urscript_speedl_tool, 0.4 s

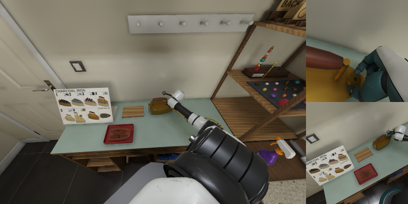R 156 672 636, -17 99 4, 26 0 97, 11, tips 15 29 124, 16 65 126, 7 45 63, -10 42 56, -22 42 51. Base. Camera 761, 0 72 70, 100 0 0

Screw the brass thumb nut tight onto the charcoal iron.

speedl(in_tool([-0.001, -0.003, -0.001, -0.31, 0.09, 1.56]), a=5)
rq_move(255)
set_thumb([-0.001, -0.009, 0.002])
set_index([-0.003, 0.011, 0.003])
set_middle([0.000, 0.000, 0.000])
set_ring([0.000, 0.000, 0.000])
set_little([0.000, 0.000, 0.000])
set_base([0.000, 0.000, 0.000])
